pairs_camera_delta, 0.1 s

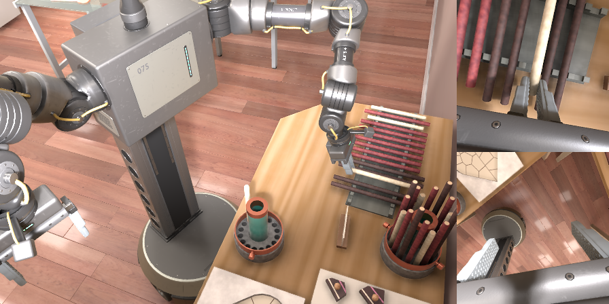R -301 172 657, 10 68 73, -70 57 -44, 110. L 383 52 1217, 41 73 55, -43 68 -59, 13. Base. Camera 1813, -10 -68 -73

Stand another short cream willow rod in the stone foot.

R: position x=+0 y=+1 z=+0 | L: position x=-28 y=-2 z=-36 rotation rx=+0.8 ry=-5.4 rz=+2.9 grip=-13 | base forward=+0 left=+0 turn_left=+0.0
